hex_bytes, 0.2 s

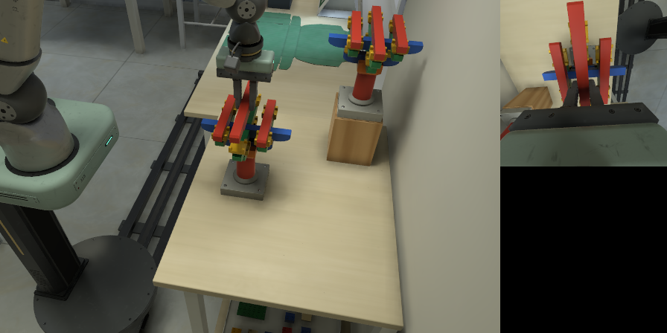R -5 518 723, 0 100 0, -98 0 18, 19. Base. Camera 1524, 1 70 71, 100 -1 0

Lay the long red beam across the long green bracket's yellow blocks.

7FE7FB8367F1803800FFF800800800
